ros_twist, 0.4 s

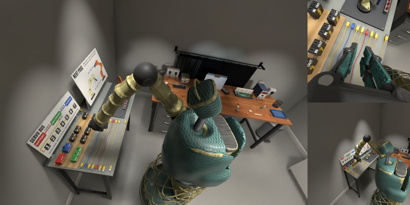R 624 -248 149, -5 -57 -82, -100 9 0, 18. Base. Camera 451 465 1140, -17 -69 -70, -98 10 15

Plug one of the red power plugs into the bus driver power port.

twist: {linear: {x: 0.002, y: 0.004, z: 0.001}, angular: {x: -0.02, y: 0.00, z: 0.00}}
gripper: {position: 0.018}
cmd_vel: {linear: {x: 0.000, y: 0.000}, angular: {z: -0.230}}
